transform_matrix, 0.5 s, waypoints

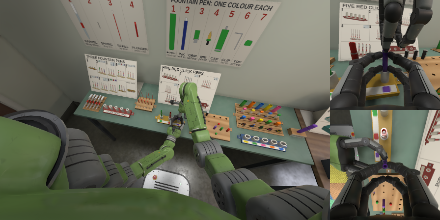R 526 -12 100, 0 0 -100, 100 2 0, 6, tips 19 -10 146, 18 11 146, -18 7 144, -18 -5 144. L 518 7 54, 99 -15 -2, -15 -99 0, 9, tips 19 12 146, 18 -12 146, -18 -12 146, -18 13 146. Base. Camera 99 15 838, 51 11 -86, 22 -98 0
right matrix: -0.023 1.000 0.002 0.526 1.000 0.023 -0.004 -0.012 -0.004 0.002 -1.000 0.100; gripper: 0.006; thumb: 0.019 -0.010 0.146; index: 0.018 0.011 0.146; middle: -0.018 0.007 0.144; ring: -0.018 -0.005 0.144
left matrix: 0.016 -0.148 0.989 0.518 -0.003 -0.989 -0.148 0.007 1.000 0.000 -0.016 0.054; gripper: 0.009; thumb: 0.019 0.012 0.146; index: 0.018 -0.012 0.146; middle: -0.018 -0.012 0.146; ring: -0.018 0.013 0.146
base: 0.000 0.000 0.000

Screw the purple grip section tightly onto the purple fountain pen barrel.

right matrix: -0.098 0.995 0.001 0.528 0.995 0.098 -0.004 -0.012 -0.004 0.000 -1.000 0.100; gripper: 0.012; thumb: 0.019 -0.013 0.147; index: 0.018 0.015 0.146; middle: -0.018 0.010 0.144; ring: -0.018 -0.008 0.144
left matrix: 0.017 -0.148 0.989 0.518 -0.003 -0.989 -0.148 0.007 1.000 -0.001 -0.017 0.054; gripper: 0.000; thumb: 0.019 0.008 0.144; index: 0.018 -0.004 0.142; middle: -0.018 -0.004 0.143; ring: -0.018 0.006 0.143
